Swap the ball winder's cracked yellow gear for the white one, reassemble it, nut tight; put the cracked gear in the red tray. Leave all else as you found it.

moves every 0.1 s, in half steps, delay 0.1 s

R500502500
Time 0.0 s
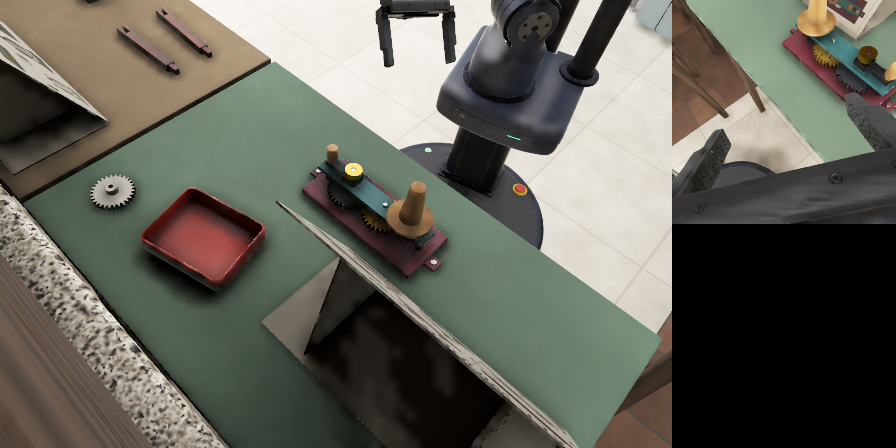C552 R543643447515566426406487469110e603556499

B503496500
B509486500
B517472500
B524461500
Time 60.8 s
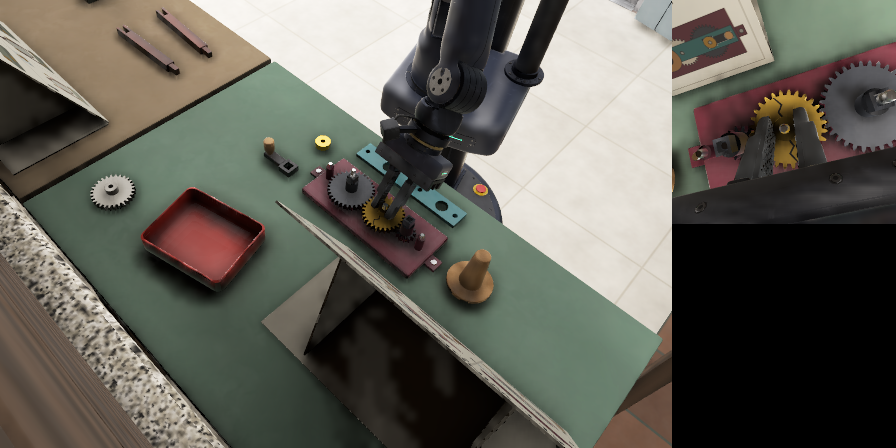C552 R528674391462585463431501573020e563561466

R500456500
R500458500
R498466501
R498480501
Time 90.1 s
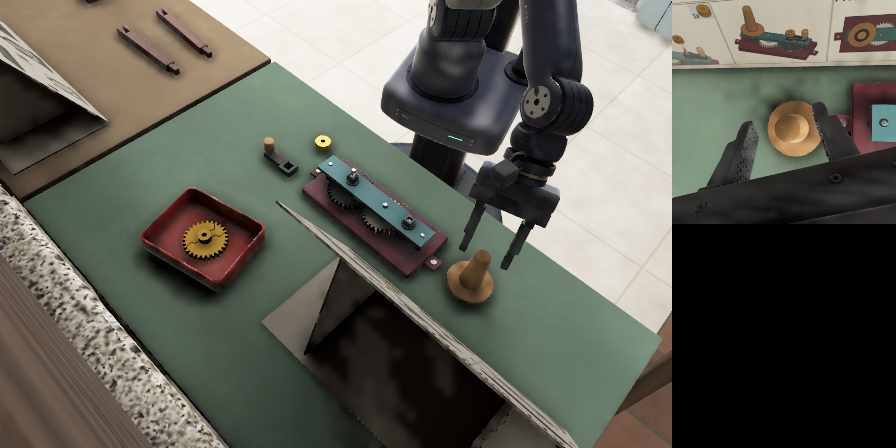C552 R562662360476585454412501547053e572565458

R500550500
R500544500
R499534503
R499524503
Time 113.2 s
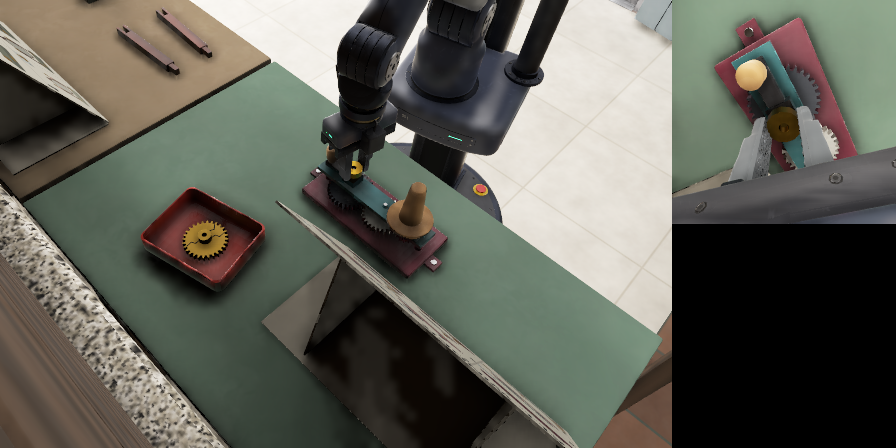C552 R515667405500600500587500549027e552563466

R499502503502604499500
R501502502502604499500
R501502502501604502500
R501502502500604500500
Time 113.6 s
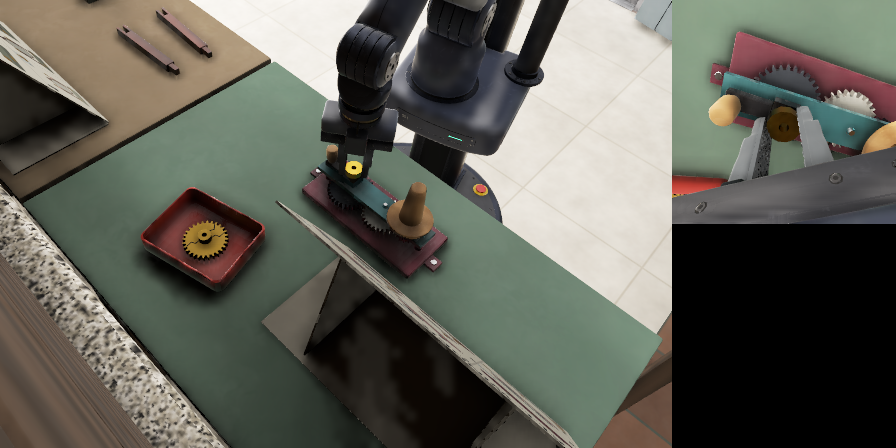C552 R515667405500600500597500474027e552563466

R501502502500606500500
R501502502502604499500
R501502502502604499500
R501502502500604500500
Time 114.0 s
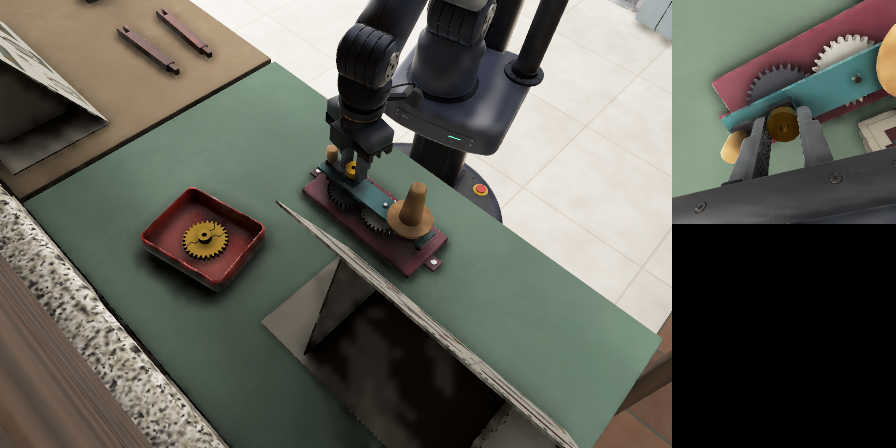C552 R515667405500600500550499414027e552563466

R501502502500602500500
R501502502502602499500
R501502502502604499500
R501502502500604500500
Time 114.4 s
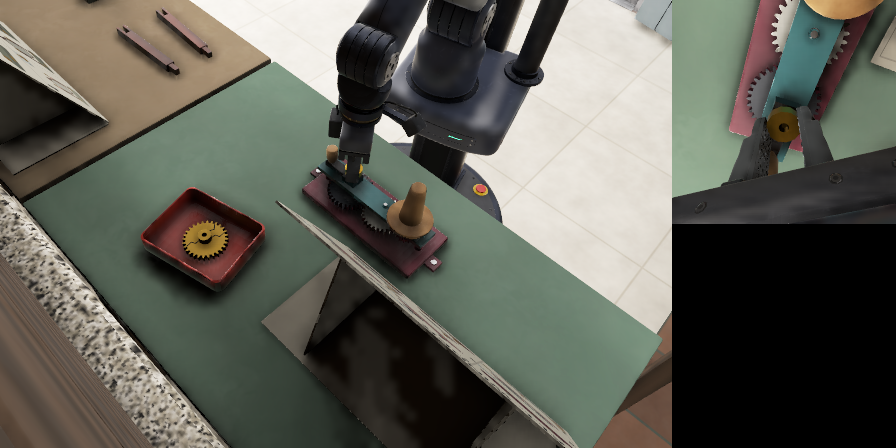C552 R515667405500600499475500403027e552563466

R501502502500606500500
R501502502502604499500
R501502502502604499500
R501502502500604500500
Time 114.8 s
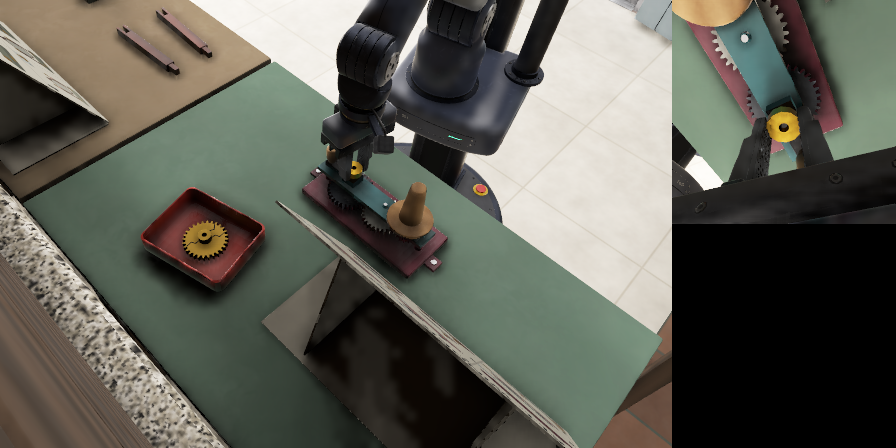C552 R515667405500600499414500448027e552563467

R500502500500604500500
R500502500502596499500
R500502500502560499500
R500502500500522500500
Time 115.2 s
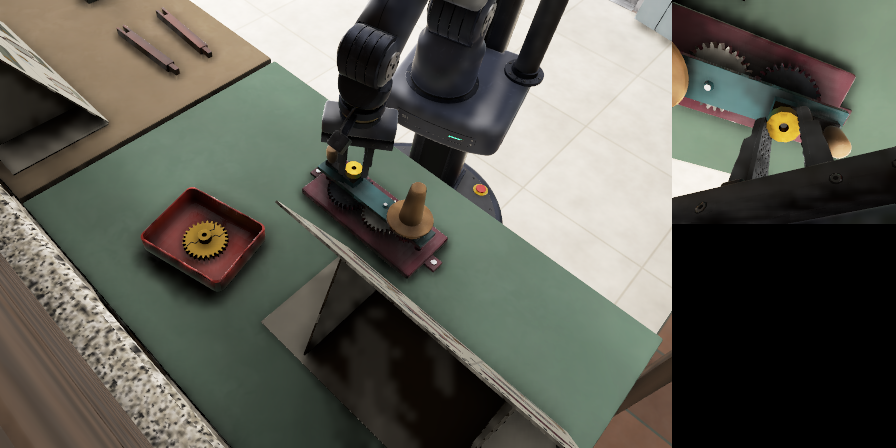C552 R515667405500600499402500521027e552563467

hold
hold
R500502500500454500511
R500502500500410500500
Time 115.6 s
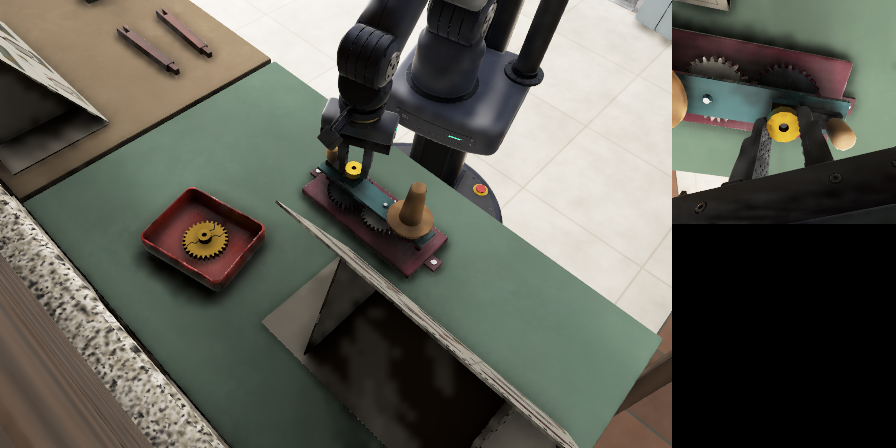C552 R515667405500600499405500531027e552563466

R500502500500394500500
R501502502500392500500
R501502502500390500500
R498502501500390500500
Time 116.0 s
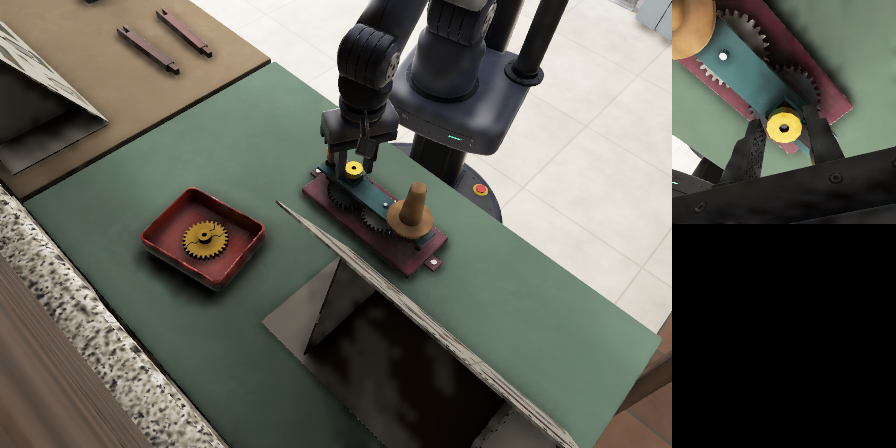C552 R515667405500600500409500459038e552563466

R498502501502392499500
R500502500502390499500
R500502500499390498500
R501502502499392498500
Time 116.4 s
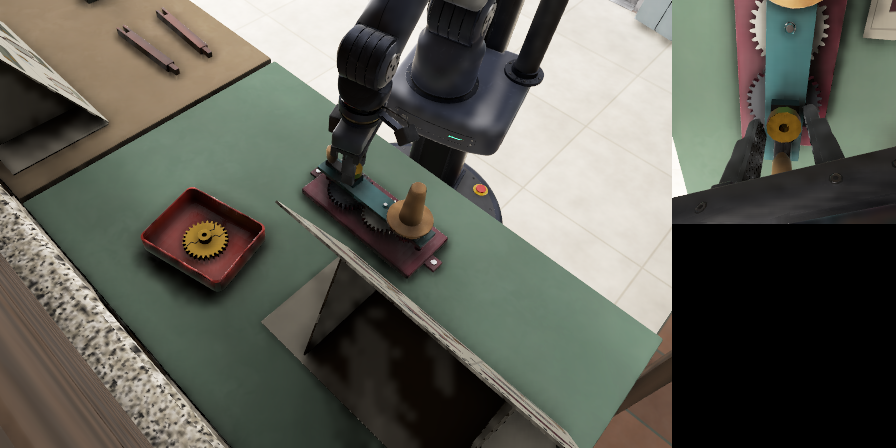C552 R515667405500600500468500405038e552563466

R501502502500390500500
R500502500500390500500
R498502501500390500500
R498502501500390500500
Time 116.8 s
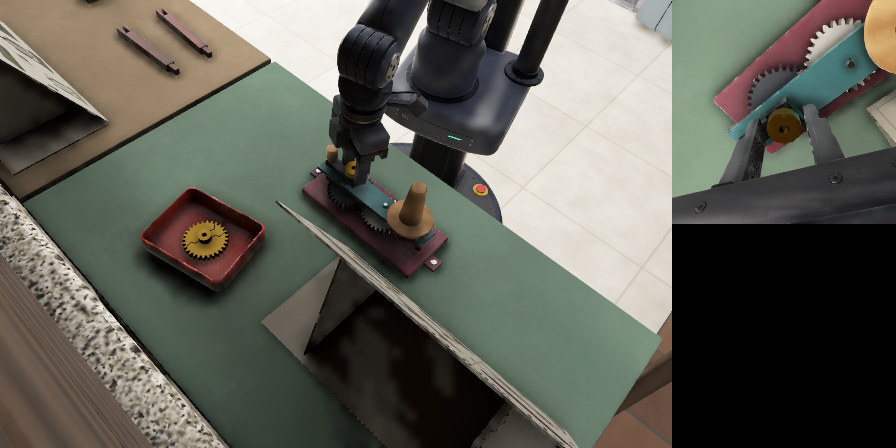C552 R515667405500600500547500412038e552563466

R501500502500392500500
R500500500500390500500
R500502500500390500500
R500502500502390499500
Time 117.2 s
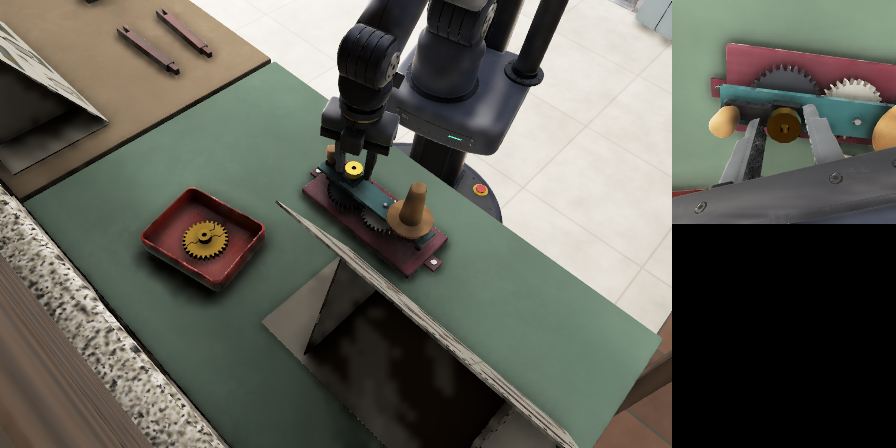C552 R515667405500600500597500474038e552563466

R501502502502390499500
R501502502499392498500
R500502500499392498500
R498502501500390500500
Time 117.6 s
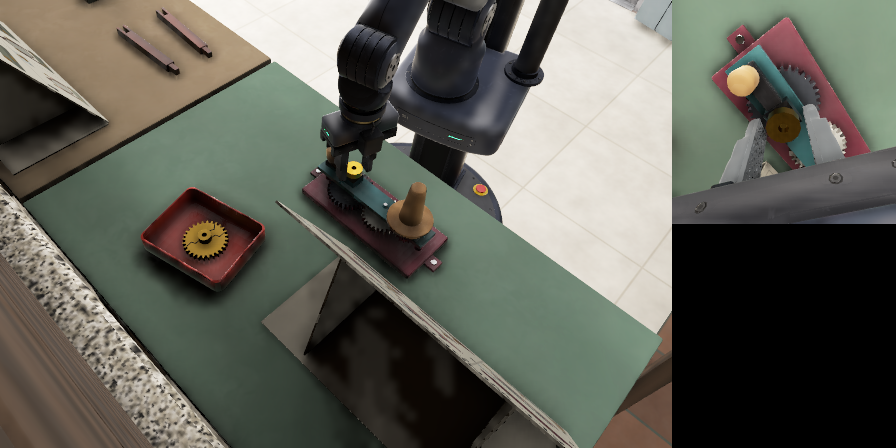C552 R515667405500600500584500554038e552563466

R500502500500390500500
R501500502500392500500
R500502500500390500500
R500502500499392498500
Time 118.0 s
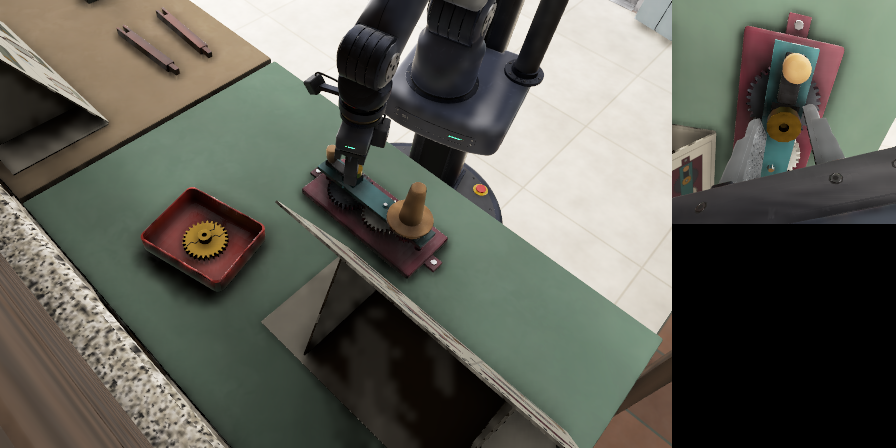C552 R515667405500600500518500598038e552563466

R500502500499392498500
R499502503500404500484
R499502503500480500500
R500502500498564501500
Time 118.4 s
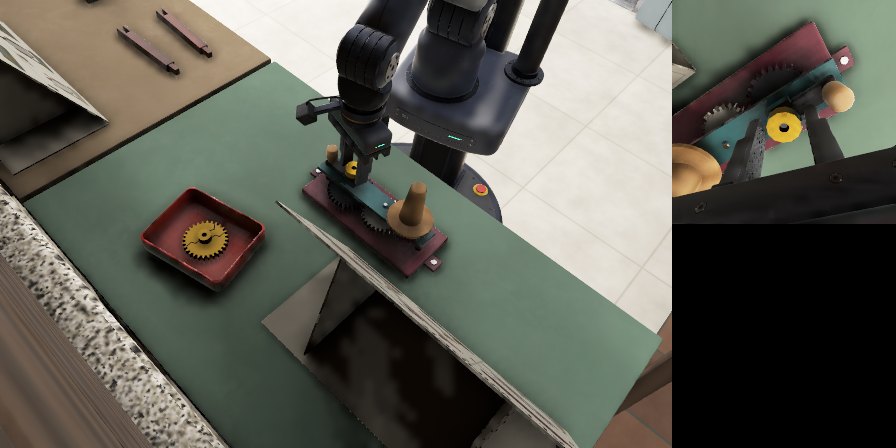C552 R515667405500600500444500583033e552563466

R498502501498604501500
R498502501500610500500
R498500501500610500494
R498500501501610502500
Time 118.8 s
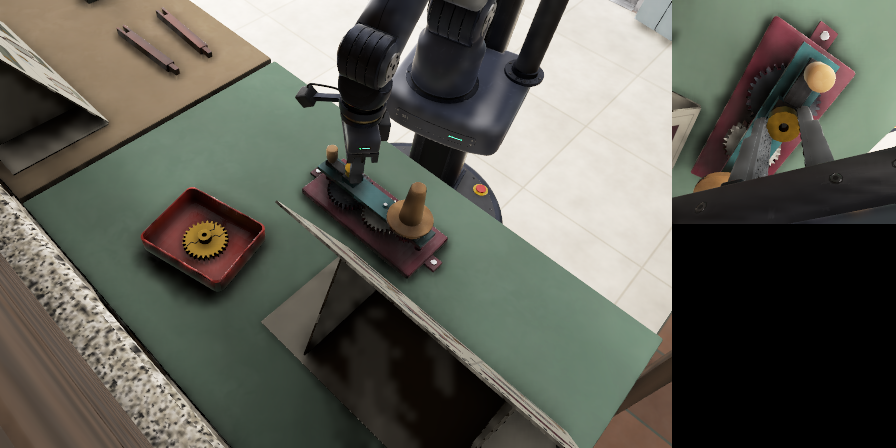C552 R515667405500600500502500600027e552563466

R498500501501610502500
R499500503500610500500
R499500503500610500500
R499500503501610502500
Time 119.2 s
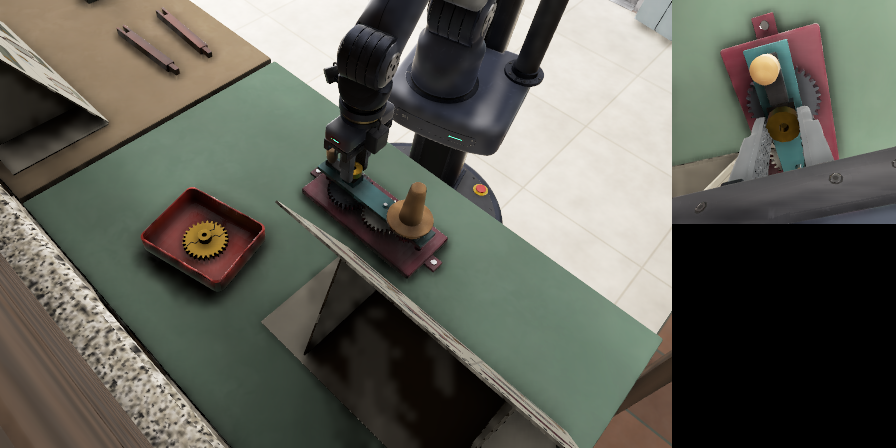C552 R515667405500600499575500567027e552563466

R499500503502610499500
R499500503502610499500
R499500503501608502500
R499500503501610502500
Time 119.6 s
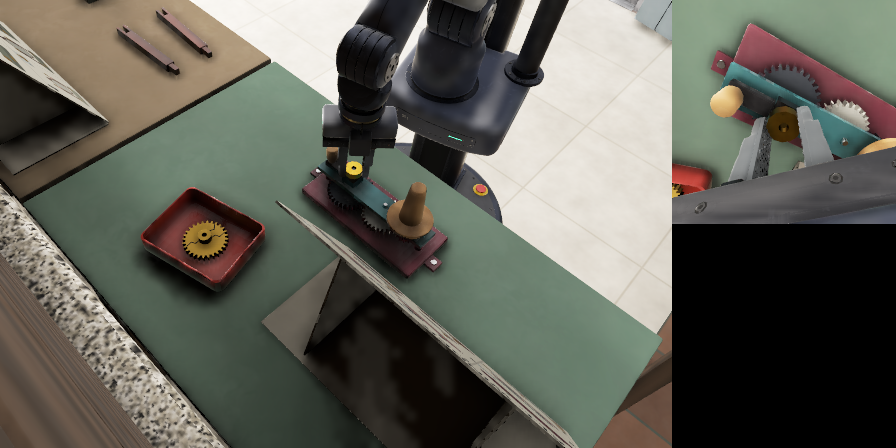C552 R515667405500600500600500491027e552563466

R501500502502610499500
R501500502500608500500
R501500502500610500500
R501502502502608499500
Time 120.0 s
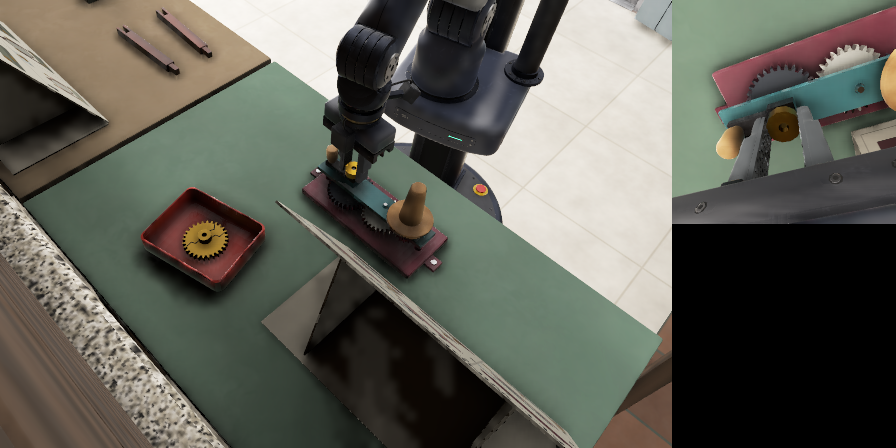C552 R515667405500600500561500421027e552563466

R501502502500610500500
R501502502500610500500
R501502502502610499500
R501502502500610500500
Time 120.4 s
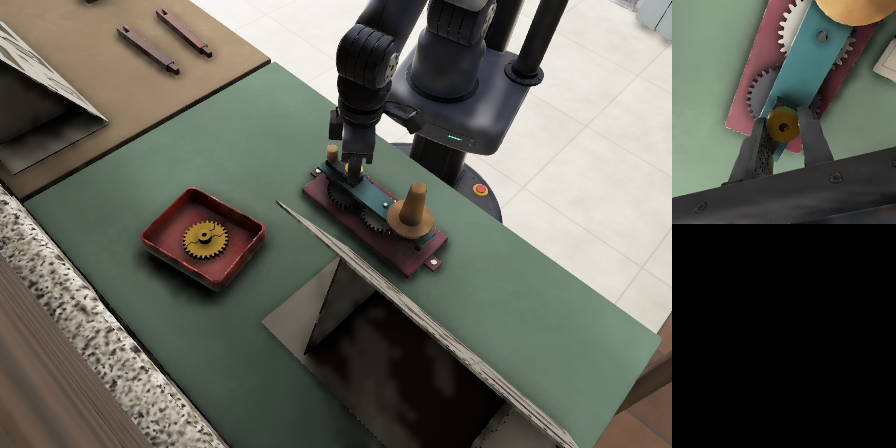C552 R515667405500600500484500401027e551563466

R501502502500610500500
R501500502502610499500
R501500502500610500500
R500500500500608500500
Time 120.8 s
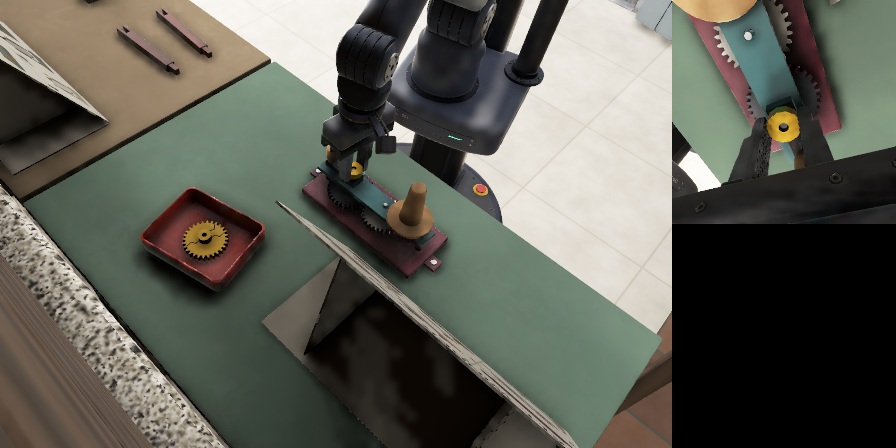C552 R515668405500600499416500445027e552563466

R500502500502608499500
R500502500500602500500
R500500500500564500500
R500500500500522500500
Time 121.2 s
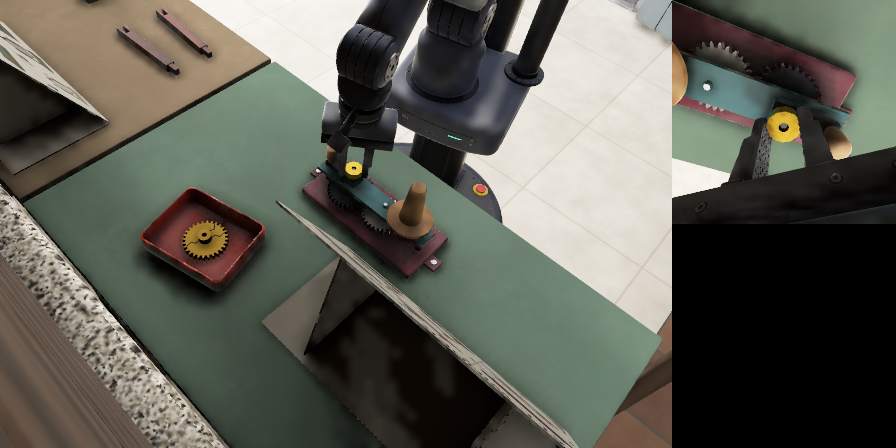C552 R515668405500600499402500521027e552563466

hold
hold
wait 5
R500500500500456500511
R500500500500410500500
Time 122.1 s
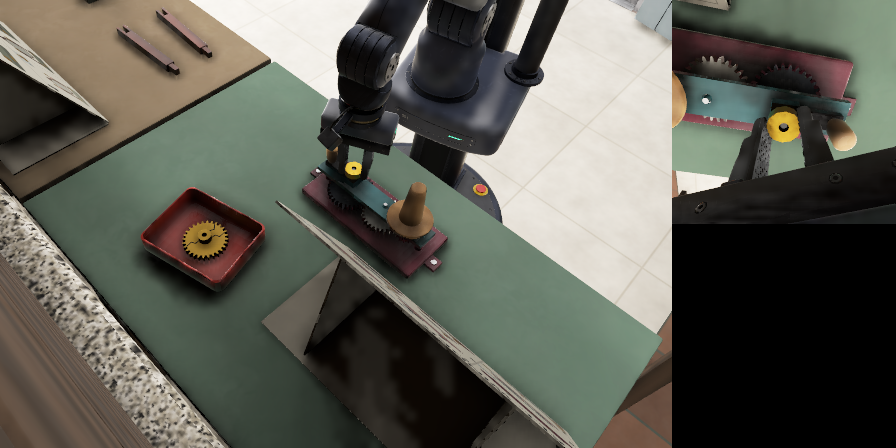C552 R515668405500600499405500531027e552563466

R500500500500392500500
R501502502500390500500
R501502502500390500500
R500502500500392500500
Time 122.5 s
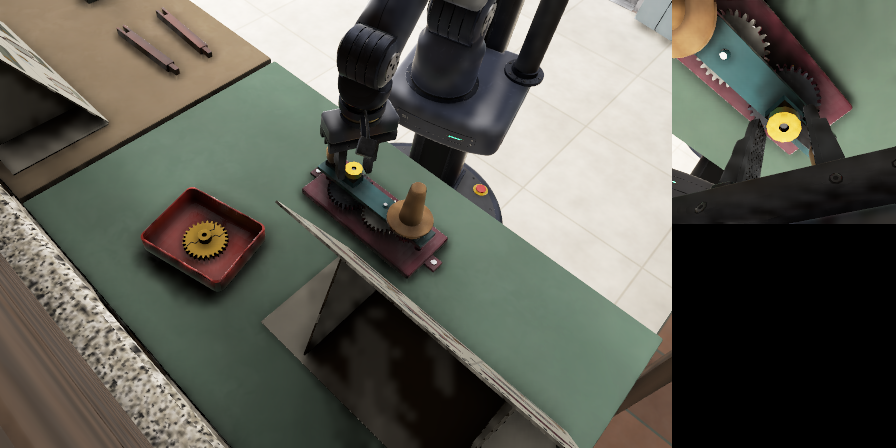C552 R515667405500600500409500458038e552563466

R500502500500392500500
R501502502502392499500
R501502502502392499500
R500502500499390498500
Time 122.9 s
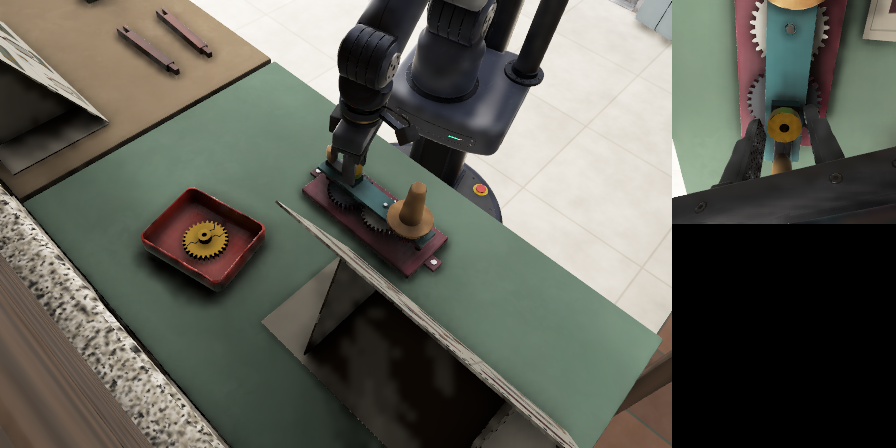C552 R515667405500600500468500405038e552563466

R498502501499390498500
R498502501500390500500
R500502500500390500500
R501502502500390500500
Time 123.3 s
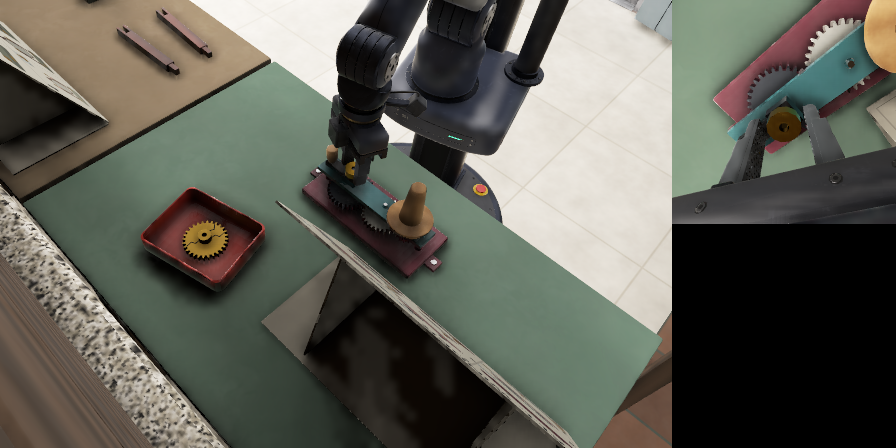C552 R515667405500600500548500412038e552563466

R501502502500392500500
R500500500500392500500
R500500500500390500500
R500502500500392500500
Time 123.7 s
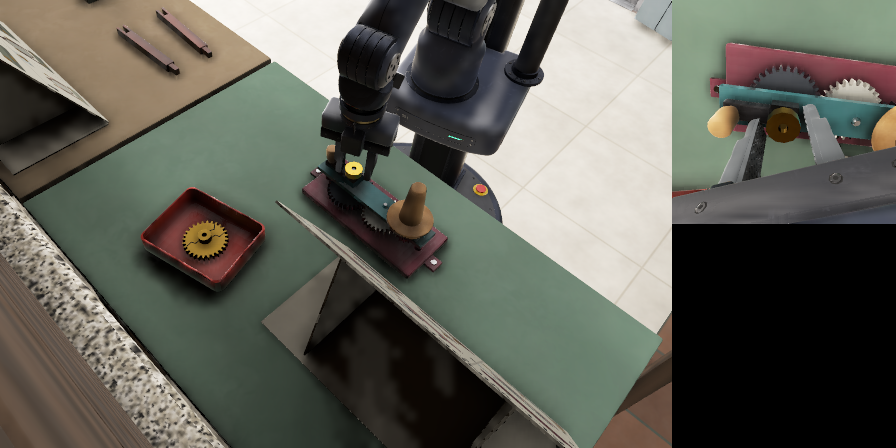C552 R515667405500600500597500475038e552563466

R501502502500392500500
R498502501500390500500
R498502501500390500500
R500502500500392500500
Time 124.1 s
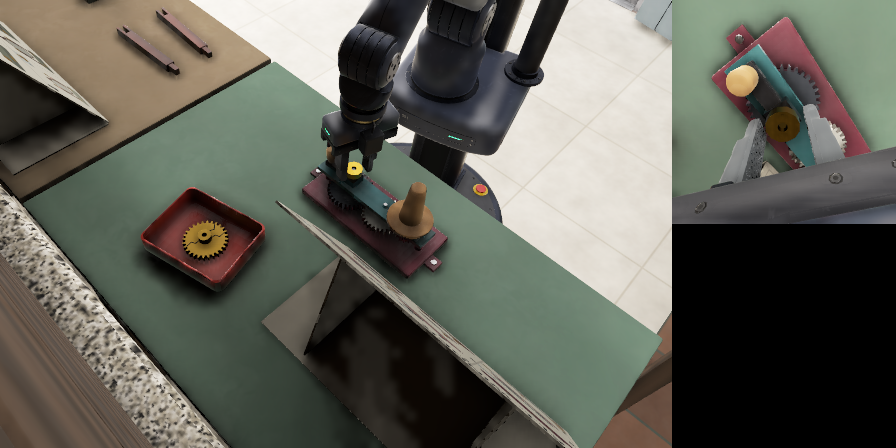C552 R515667405500600500584500554038e552563466

R501502502500390500500
R500502500500390500500
R500502500500390500500
R500502500500392500500
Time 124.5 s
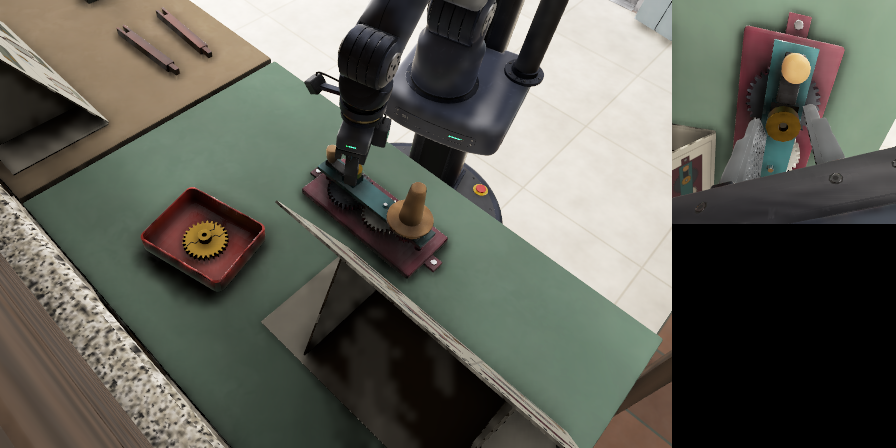C552 R515667405500600500518500598038e552563466

R501502502500392500500
R498502501500406500484
R498500501500480500500
R500500500500564500500
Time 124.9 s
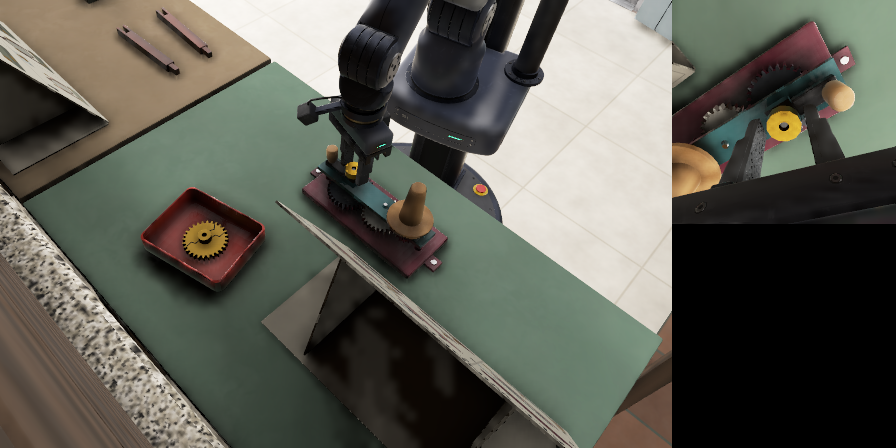C552 R515667405500600500444500583038e552563466

R500502500500602500500
R500502500500610500500
R500502500500610500500
R501502502500610500494
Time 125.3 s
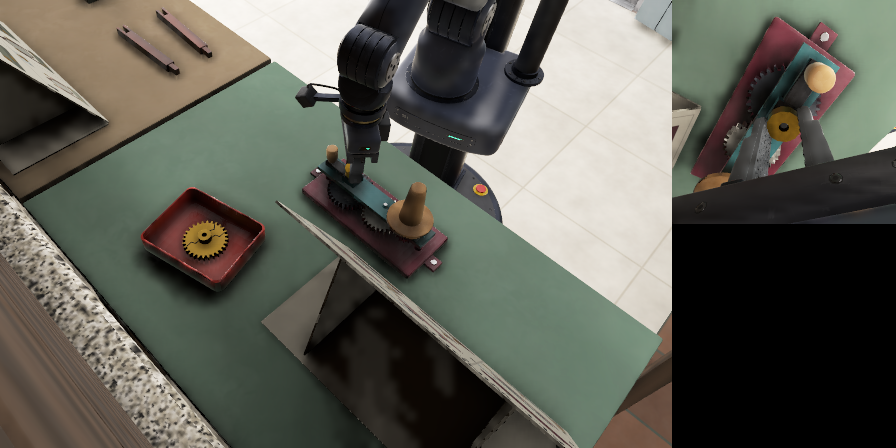C552 R515667405500600500502500600027e552563466

R501502502500610500500
R501502502500610500500
R501502502500608500500
R501502502500608500500
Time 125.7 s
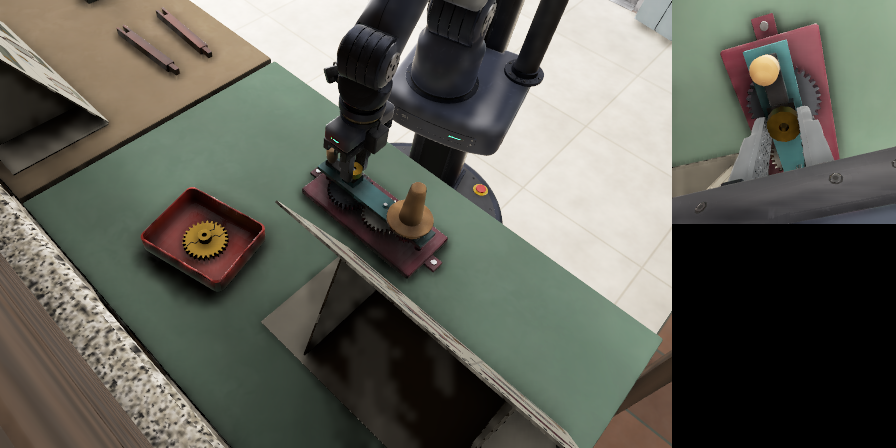C552 R515667405500600500575500566027e552563466

R501502502500610500500
R501502502500612500500
R501502502500608500500
R501502502500608500500
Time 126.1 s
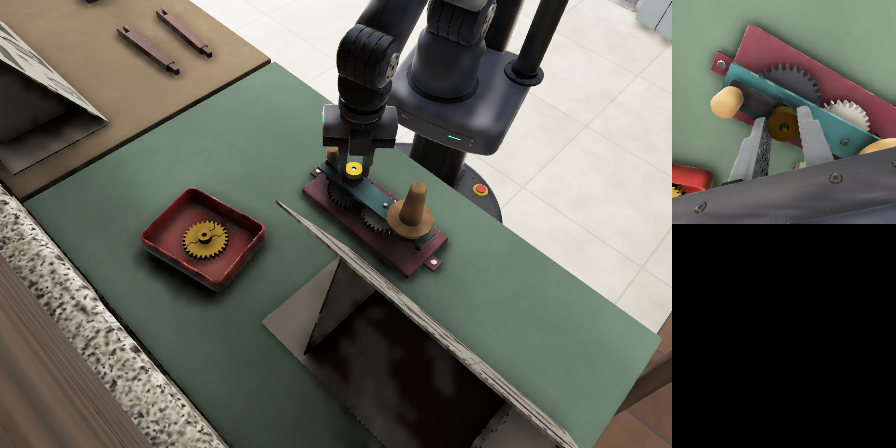C552 R515667405500600500600500490027e552563466

R501502502502610499500
R501502502502608499500
R501502502501610502500
R501502502501610502500
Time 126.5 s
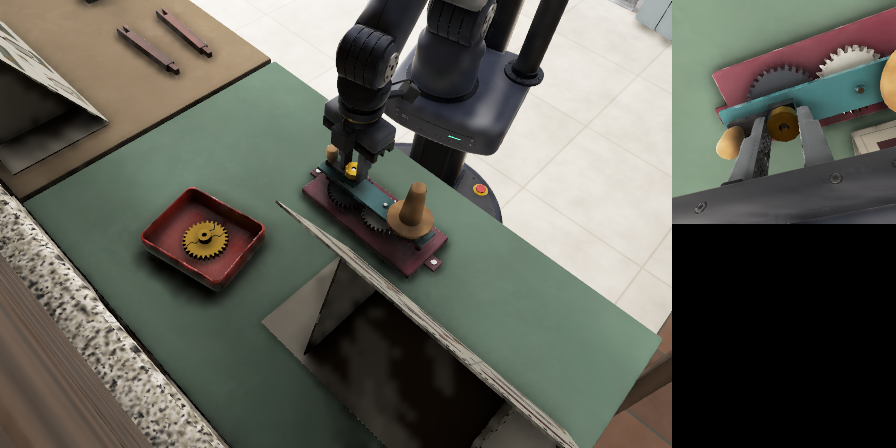C552 R515667405500600500561499421027e551563466

R501502502500610500500
R501502502500608500500
R501502502502608499500
R501502502502610499500
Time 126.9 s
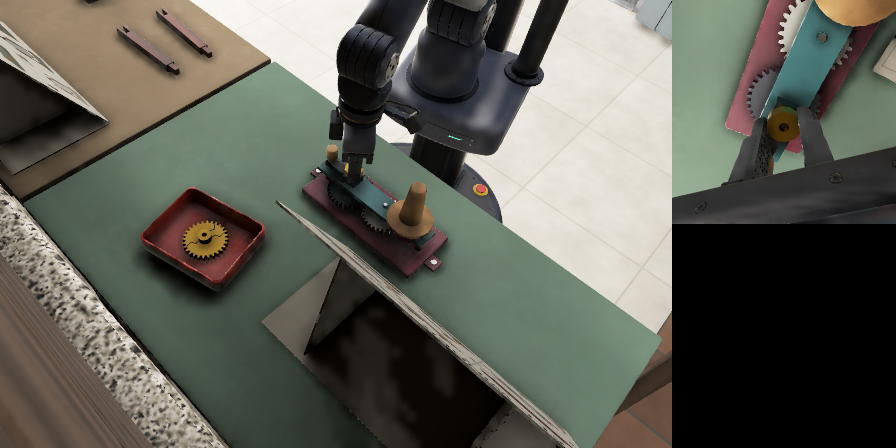C552 R515667405500600499484499401027e552563466

R501502502500610500500
R501502502500610500500
R501502502502610499500
R501502502500610500500
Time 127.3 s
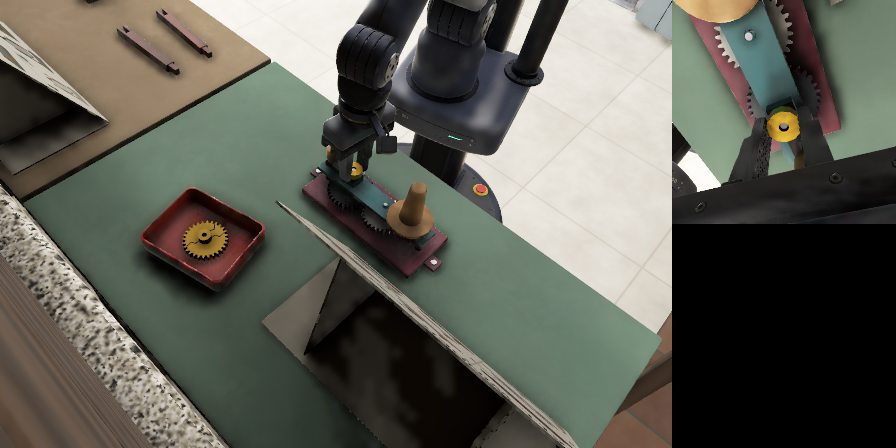C552 R515667405500600499417500444027e552563466

R501502502500610500500
R500502500502602499500
R500502500502562499500
R500502500500522500500
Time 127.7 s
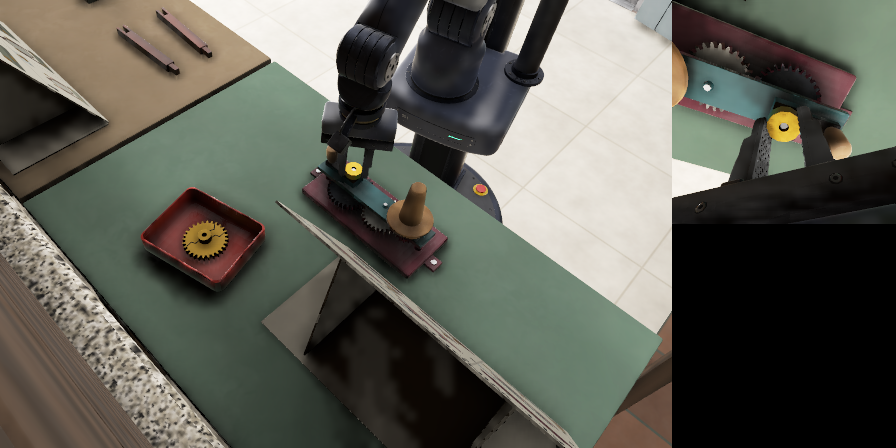C552 R515668405500600499402500521027e552563466

R500502500500504500500
hold
R500502500500492500511
R500502500500454500500
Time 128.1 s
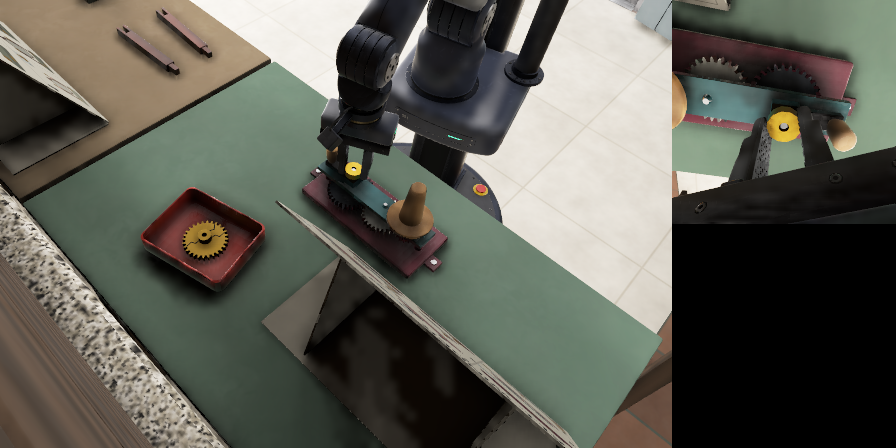C552 R515668405500600500405500531027e552563466

R501502502500414500500
R501502502500394500500
R500502500500390500500
R500502500500390500500
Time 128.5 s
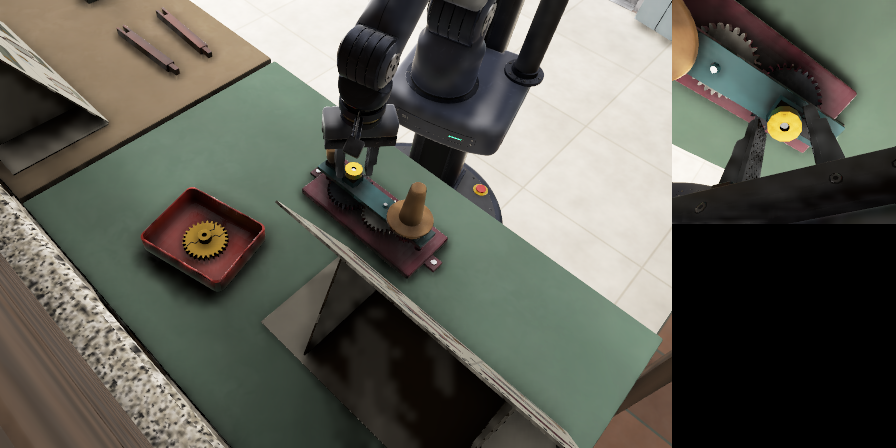C552 R515668405500600500402500478038e552563466

R500502500500392500500
R500500500499392498500
R498500501499392498500
R499502503500392500500
